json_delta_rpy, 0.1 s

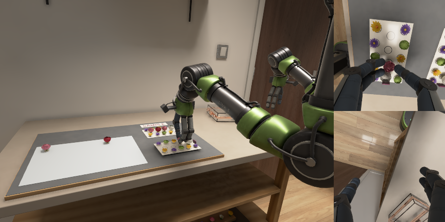R 559 -247 123, -1 0 -100, -42 91 0, 123, tips 0 -71 145, 12 70 146, -12 70 146. L 445 322 55, 0 0 -100, 100 5 0, 18, tips 0 18 145, 12 -17 146, -12 -16 146. Base. Camera -140 607 337, 90 -35 -28, -35 -94 4

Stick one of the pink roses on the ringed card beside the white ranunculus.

{"left": {"grip": 0.02}}
